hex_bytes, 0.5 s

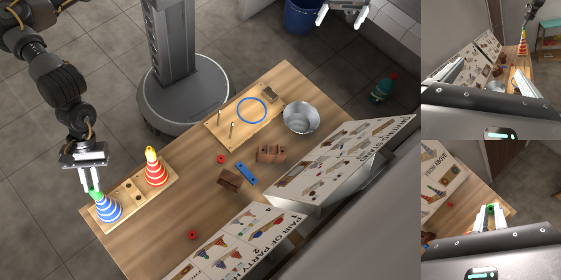R -285 947 319, 5 81 -59, -100 -1 -10, 15. L 407 853 812, -48 14 -87, -76 44 49, 110. Camera 1190, 3 90 44, 100 -3 0

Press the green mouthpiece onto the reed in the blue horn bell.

7DB7FC83A800800800FFF800800800800800800000
